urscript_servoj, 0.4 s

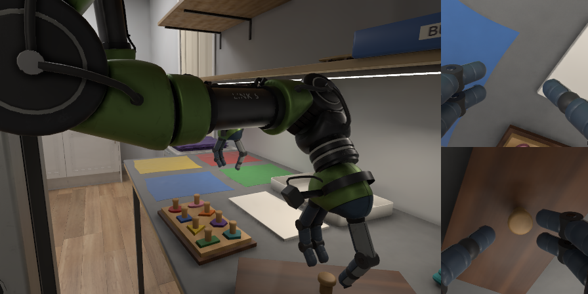R joints -7 -20 110 -40 -96 -83, 324 -261 903, 0 0 -100, 4 100 0, 36, tips 0 -26 144, 12 27 146, -12 27 146. L joints 23 -2 94 40 -90 93, 451 302 903, 0 0 -100, 43 -90 0, 50, tips 0 34 145, 12 -33 147, -12 -33 146. Torso joints 787. Base. Camera 26 -508 1147, 43 88 -20, 90 -43 1
servoj([-0.1254, -0.3538, 1.9262, -0.6929, -1.6775, -1.4465]) # right
rq_move(183) # right
set_thumb([0.000, -0.026, 0.144]) # right
set_index([0.012, 0.027, 0.146]) # right
set_middle([-0.012, 0.027, 0.146]) # right
servoj([0.4016, -0.0363, 1.6409, 0.6963, -1.5663, 1.6189]) # left
rq_move(154) # left
set_thumb([0.000, 0.034, 0.145]) # left
set_index([0.012, -0.033, 0.147]) # left
set_middle([-0.012, -0.033, 0.146]) # left
set_torso([0.787])
set_base([0.000, 0.000, 0.0000])

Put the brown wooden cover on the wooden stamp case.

servoj([-0.1366, -0.3429, 1.8326, -0.6885, -1.6162, -1.3916]) # right
rq_move(174) # right
set_thumb([0.000, -0.029, 0.145]) # right
set_index([0.012, 0.028, 0.147]) # right
set_middle([-0.012, 0.028, 0.147]) # right
set_index([0.012, -0.033, 0.146]) # left
